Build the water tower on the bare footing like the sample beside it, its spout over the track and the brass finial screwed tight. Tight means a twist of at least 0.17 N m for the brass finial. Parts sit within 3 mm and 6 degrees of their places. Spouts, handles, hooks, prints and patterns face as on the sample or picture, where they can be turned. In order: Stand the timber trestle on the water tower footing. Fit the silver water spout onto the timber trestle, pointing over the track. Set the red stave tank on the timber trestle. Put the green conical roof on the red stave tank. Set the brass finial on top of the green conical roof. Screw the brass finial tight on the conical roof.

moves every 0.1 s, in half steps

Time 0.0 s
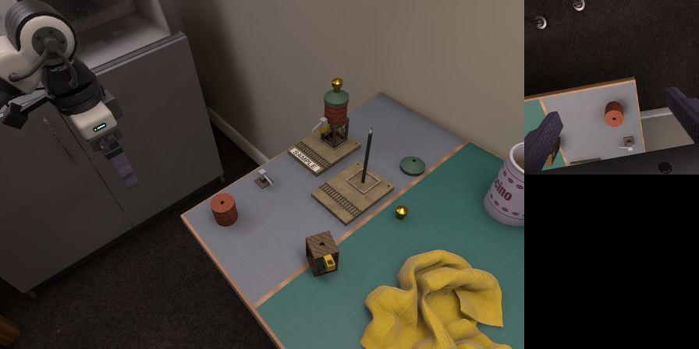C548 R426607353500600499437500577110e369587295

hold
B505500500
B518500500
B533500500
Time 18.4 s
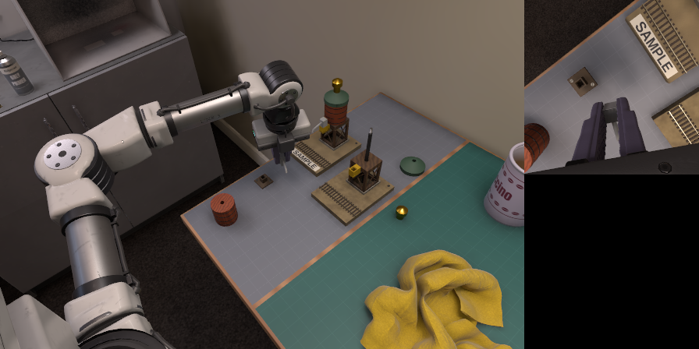C548 R497652393497599517598500518013e419596342

R582464477500574500500e540492515
R584466476500572500500e546498517
R585472474500572500500e546504517
R585480474500574500500e553506518
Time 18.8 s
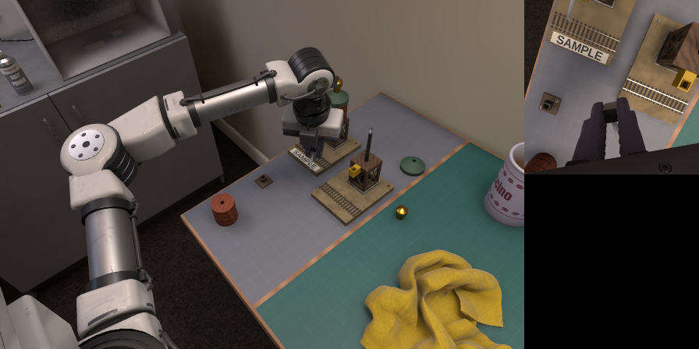C548 R515645388506599516593501463013e428595345

R585488474499572499500e555508517
R582496474499570499500e558512517
R566508481500554500500
R538522488501530499500
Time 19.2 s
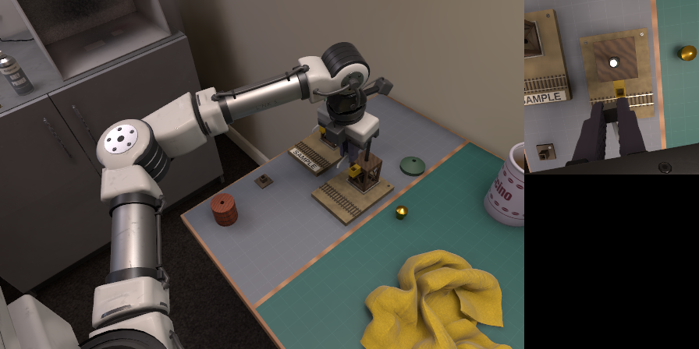C548 R532644383512599510565500424013e440598349

R514522496501512499500
R501510499500504500500
hold
R500502500
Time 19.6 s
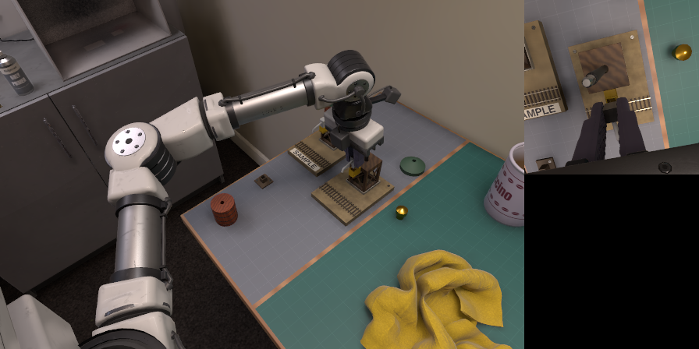C548 R534647382513599510560500420013e441600349

hold
hold
hold
R500504500
R501508501
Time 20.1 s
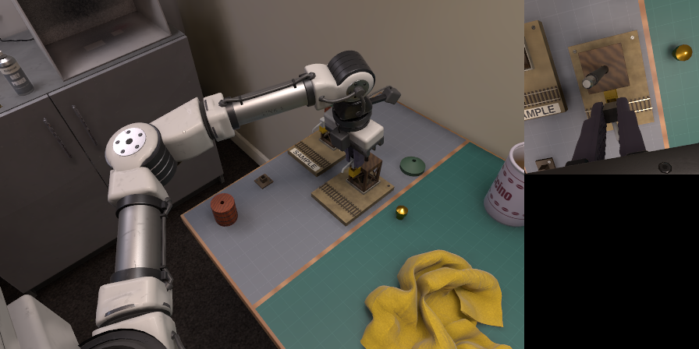C548 R534648382513599510560500420013e441600349

R501510501
R500510500
R500510500
R500510500
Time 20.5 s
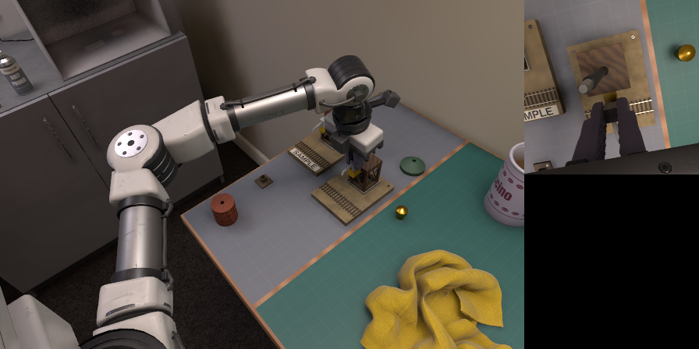C548 R534650382513599510560500420013e441602350

R500512500
R500510500
R500506500
hold
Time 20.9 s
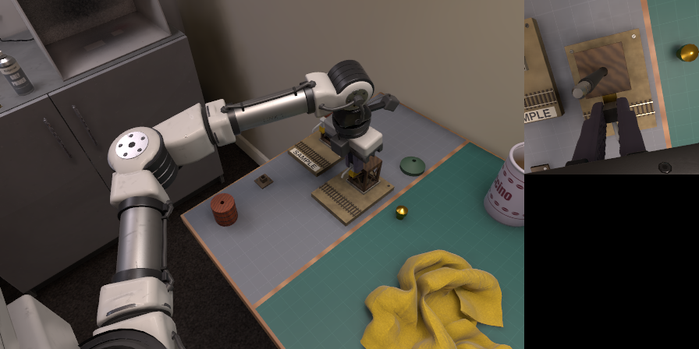C548 R534652382513599510560500420013e441603350

hold
hold
R500502500500500500522
hold
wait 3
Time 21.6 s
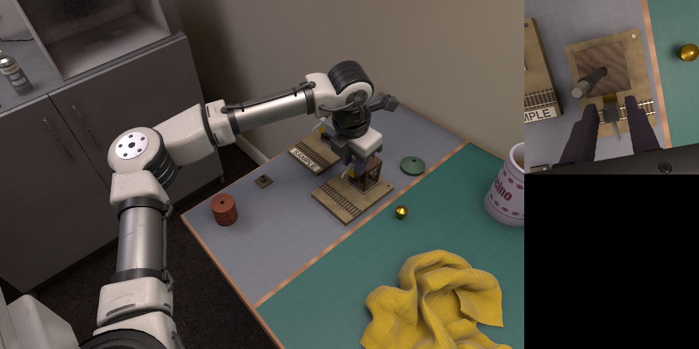C548 R534652382513599510560500420035e440603350

hold
R500490500
R500474500e500482497
R500450500e504470496
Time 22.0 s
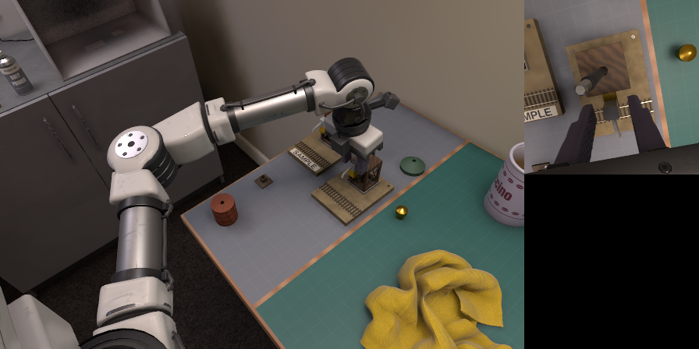C548 R534651382513599510560500420035e441601349

R500426500e504462493
R500414500e509458492
R501410501e511458491
R500422500e512464492
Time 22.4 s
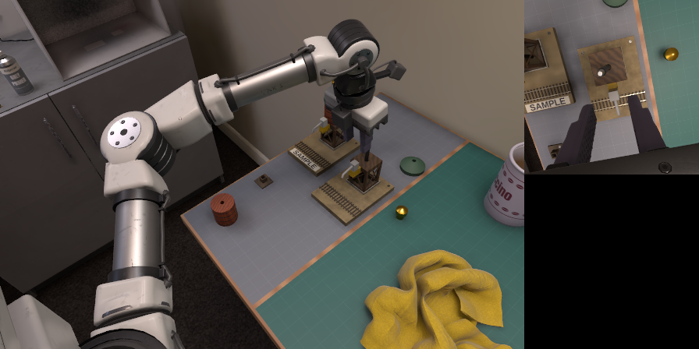C548 R534634382514599510560500420035e443592348

R500444500e507474493
R500468500e508484497
Re504492498
R500498500
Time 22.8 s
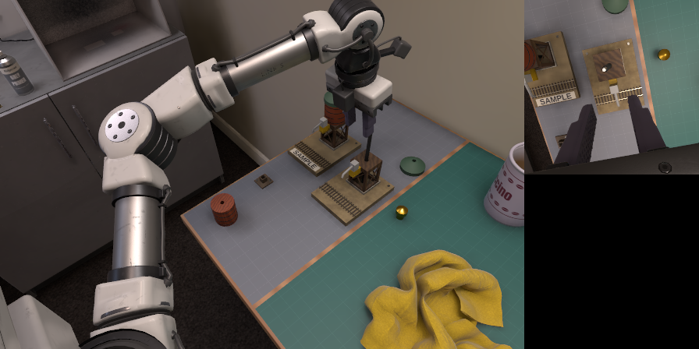C548 R534624382513599510560500420035e444588347

hold
hold
R480500498500494500540
R454500494500486500540
